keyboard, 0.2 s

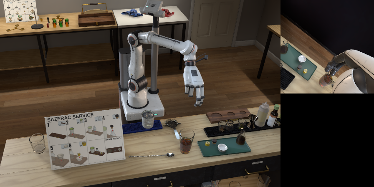R 326 1035 1416, -2 100 -1, 21 0 -98, 100, tips 22 6 177, 34 126 178, 9 127 178, -14 57 94, -30 56 85. Base. Camera 1305, 0 58 82, 100 0 0

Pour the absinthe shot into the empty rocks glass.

> d47 f18 w1 x18 thumb 0 4 0 index 0 -6 0 middle 0 -8 0
